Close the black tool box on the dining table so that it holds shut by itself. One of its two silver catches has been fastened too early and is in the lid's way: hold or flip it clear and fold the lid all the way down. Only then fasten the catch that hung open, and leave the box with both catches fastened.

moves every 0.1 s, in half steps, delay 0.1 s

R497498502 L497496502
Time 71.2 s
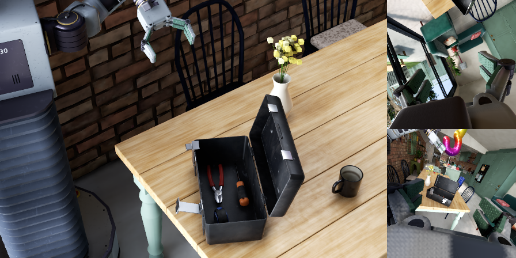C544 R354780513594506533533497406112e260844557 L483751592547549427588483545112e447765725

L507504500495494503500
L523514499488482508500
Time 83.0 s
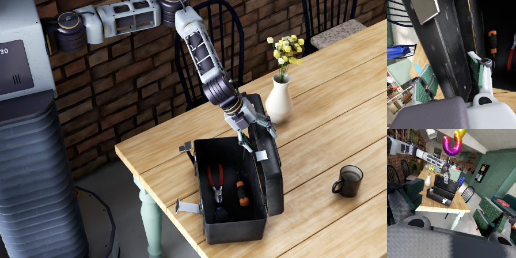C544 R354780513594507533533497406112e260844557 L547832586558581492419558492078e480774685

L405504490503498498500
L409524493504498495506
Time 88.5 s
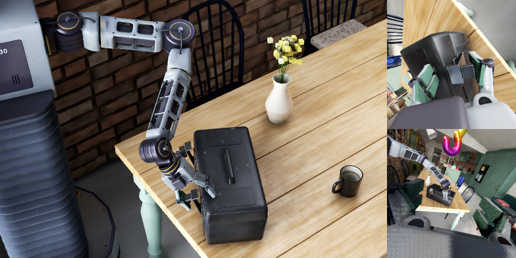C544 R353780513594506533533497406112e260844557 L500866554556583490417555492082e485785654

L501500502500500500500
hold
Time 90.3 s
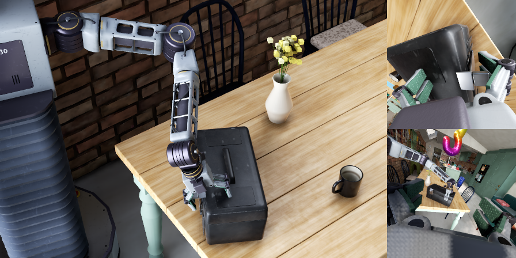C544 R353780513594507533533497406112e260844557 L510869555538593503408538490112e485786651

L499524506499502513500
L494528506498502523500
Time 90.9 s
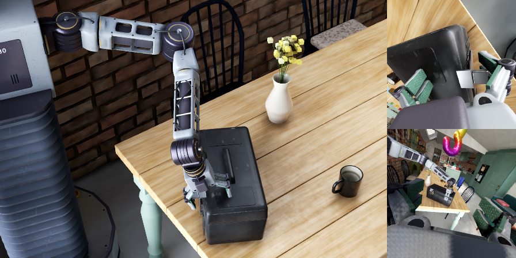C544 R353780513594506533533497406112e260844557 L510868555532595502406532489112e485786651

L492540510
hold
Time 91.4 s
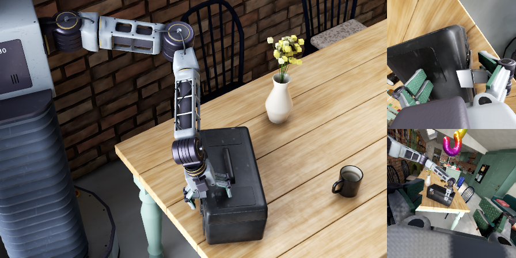C544 R353780513594506533533497406112e260844557 L510868555531595502406531489112e485786651

L492528510497502540500
hold
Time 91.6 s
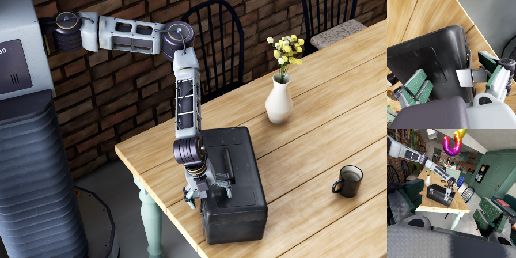C544 R353780513594506533533497406112e260844557 L509867555528596502405528489112e485786651

hold
L496532505501500516500
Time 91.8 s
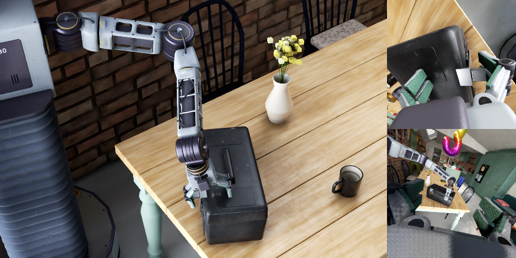C544 R353780513594506533533497406112e260844557 L509867555527596501404527489112e485786651

L499530503502500499500
L497522502503500486500
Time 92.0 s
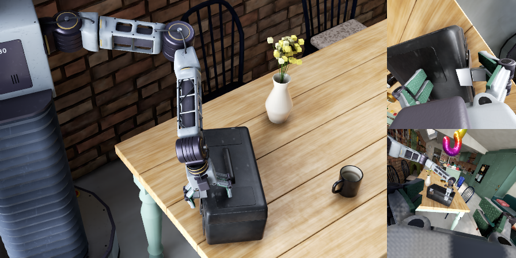C544 R353780513594506533533497406112e260844557 L509867555528596502405528489112e485786651

L493510507503500483496e500498493
L480502532501502487500
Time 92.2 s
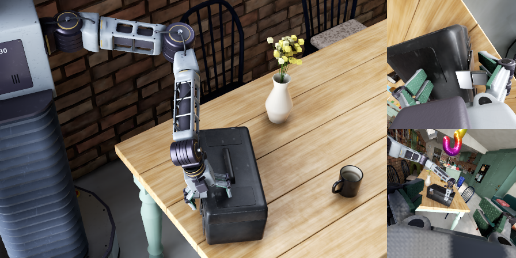C544 R353780513594507533533497406112e260844557 L510868555536593503408537489112e485787650

L472498564500502493490
L464496595498500494500
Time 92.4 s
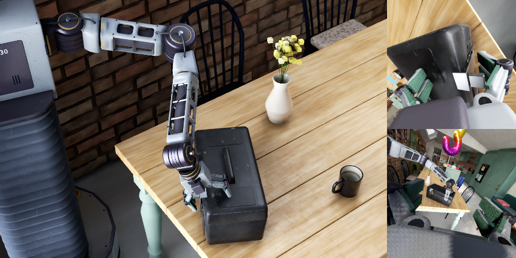C544 R354781512594507533533497406112e260845557 L509869556543590504410543490109e485786651

L461498612500498493493
R499496506 L460494610499496491500
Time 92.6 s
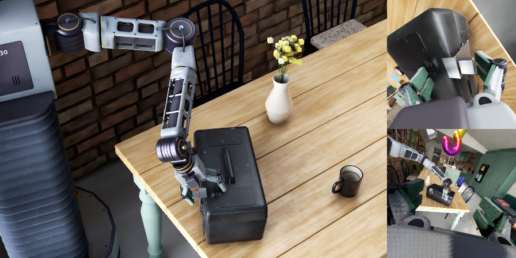C544 R353780512594507533533497406112e260845557 L505868564546589503412546491102e485784659

L460496607501496490496
L463494601502498492500
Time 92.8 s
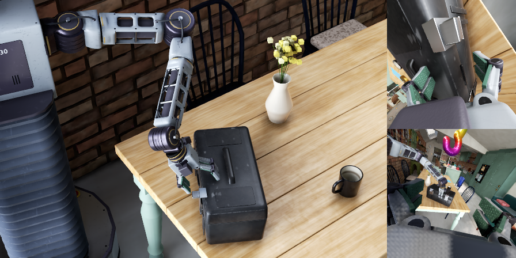C544 R354780513594507533533497406112e260845557 L501868576550587503414550491097e484782669

R496500498 L466496601500498493500
L474498598499498496500
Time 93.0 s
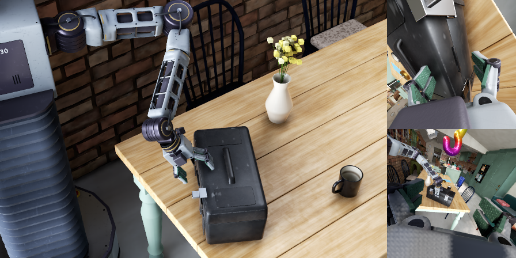C544 R354780513594507533533497406112e260845557 L498867586553585503416553491093e482779677

L480500594
L486500574
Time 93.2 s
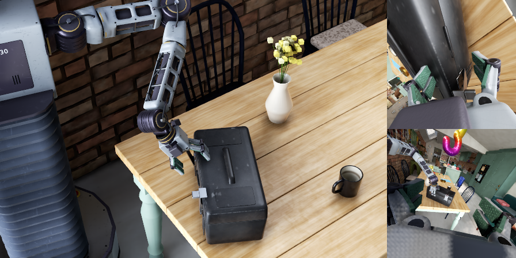C544 R354780513594507533533497406112e260845557 L495867596555584503417555490093e479776685

L492500550
L495500525
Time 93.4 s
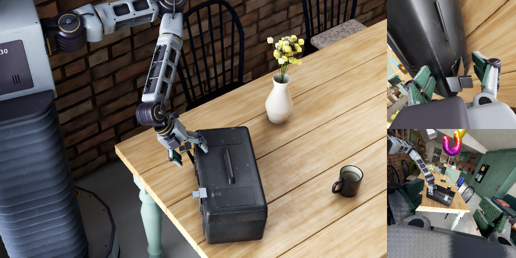C544 R353780513594507533533497406112e260845557 L494868605555584503417555490093e477772692

hold
R497498499
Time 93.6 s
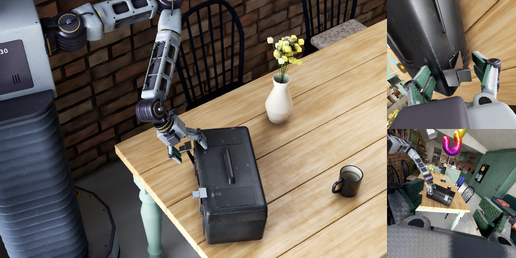C544 R354780513594507533533497406112e260845557 L494868608555584503417555490094e475771694

hold
L498498501500500500497
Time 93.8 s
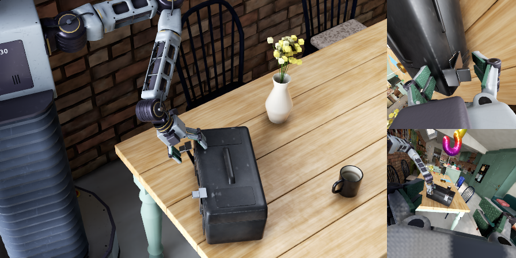C544 R354780513594507533533497406112e260845557 L493868608555584503417555490094e476771694

L502504503501500497500
L503510505502502499484
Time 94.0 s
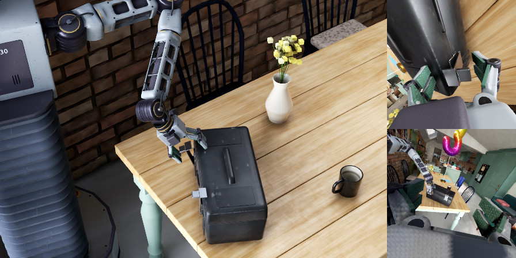C544 R354780513594507533533497406112e260844557 L494868608555584504417555490092e476771694

L506506506501502504500e498506501
L506502506498500511471e493504514
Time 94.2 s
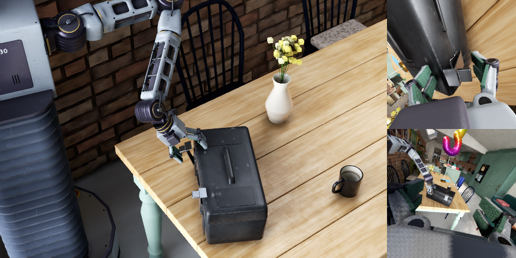C544 R353780513594507533533497406112e260844557 L494868608556582504418557491091e476771693

L506506506498500511500
L507508507498500508490
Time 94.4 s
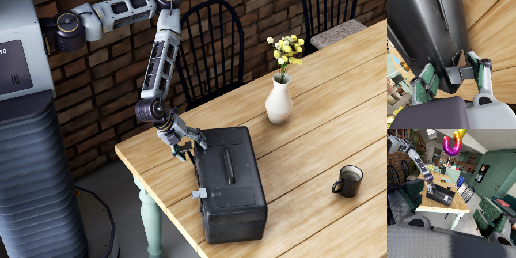C544 R353780513594506533533497406112e260845557 L495866608557582504418557491073e475772694

L502514506498500518490
L502510506495500529490
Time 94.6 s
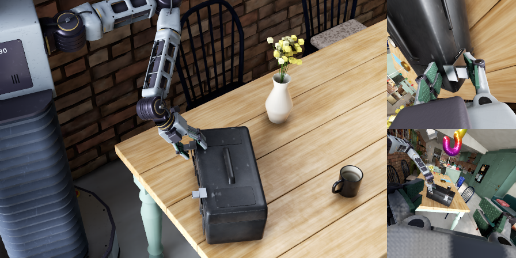C544 R353780513594506533533497406112e260844557 L496865608557582505418557492064e475772695

L502508506494500538483
L499512506492500543490
